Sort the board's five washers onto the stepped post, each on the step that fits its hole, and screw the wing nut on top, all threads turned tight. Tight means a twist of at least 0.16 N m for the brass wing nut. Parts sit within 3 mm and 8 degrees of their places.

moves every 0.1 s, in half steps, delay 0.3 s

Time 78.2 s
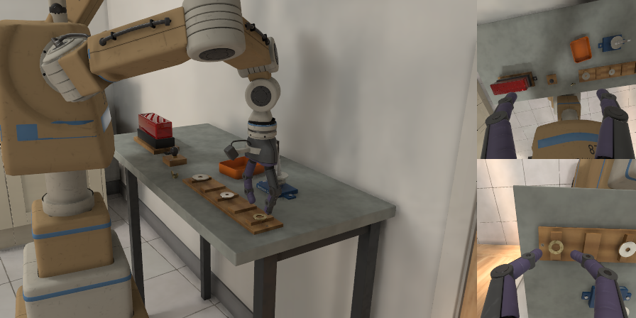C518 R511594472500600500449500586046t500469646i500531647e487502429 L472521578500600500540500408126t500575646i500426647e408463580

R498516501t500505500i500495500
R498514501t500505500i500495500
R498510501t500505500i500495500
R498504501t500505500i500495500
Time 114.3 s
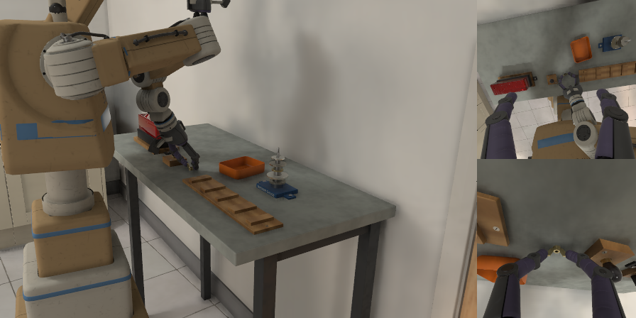C518 R464603561535587536428500570028t500478645i500522646e474513510 L472521578500600500540500408126t500575646i500426647e408463580

R498416500e488422482
R498406500500500500500e484410473
R500402498e482410464
R508412492e492430459
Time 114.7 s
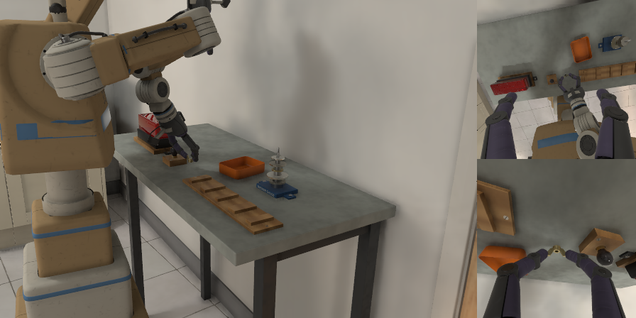C518 R464594561535587536428500570027t500478646i500522646e473505508 L472521578500600500540500408126t500575646i500426647e408463580

R520430485500502500500
R542456472500506500500
R560480460500510500500
R575490449500510500500
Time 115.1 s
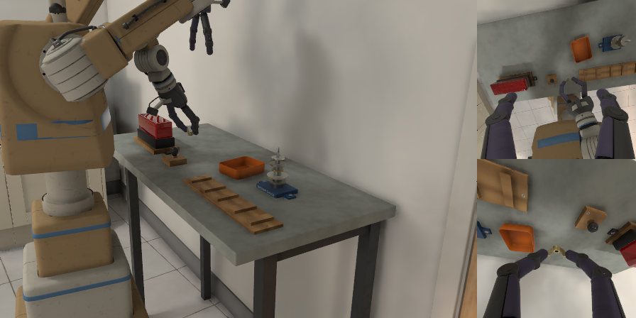C518 R466572560535586536428500570027t500478646i500522646e471485498 L472521578500600500540500408126t500575646i500426647e408463580

R582494445500510500500
R585496441500512500500
R585496441498512500500
R585494443498512500500e527508426
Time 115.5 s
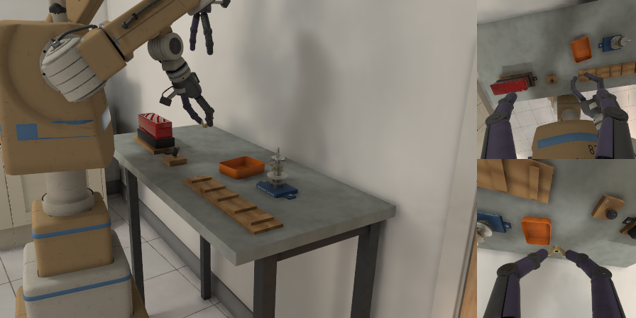C518 R480568551537586534433500574027t500478646i500522646e480485484 L472521578500600500540500408126t500575646i500426647e408463580

R585494443500512500500e521508427
R583494443500512498500
R580494444500512498500
R575494449498510500500
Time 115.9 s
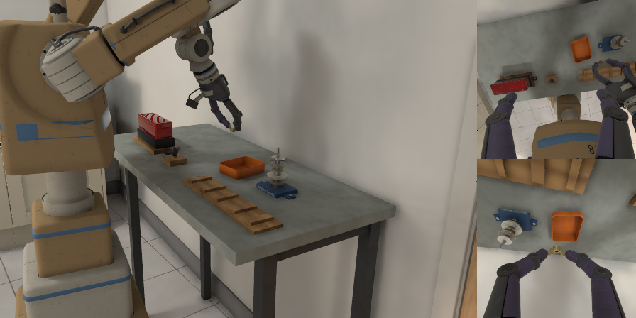C518 R500568538540587530440500580027t500478646i500522646e486487467 L472521578500600500540500408126t500575646i500426647e408463580

R565496457498508500500
R547504469500508498500
R530512479
R513520491
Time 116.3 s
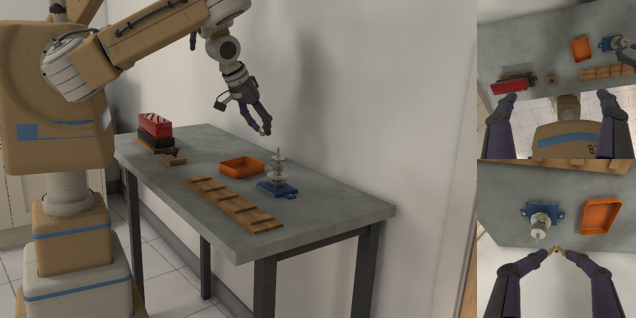C518 R516567527541587527446500584027t500478646i500522646e489490457 L472521578500600500540500408126t500575646i500426647e408463580

R502524499
R498516500
hold
R496498501
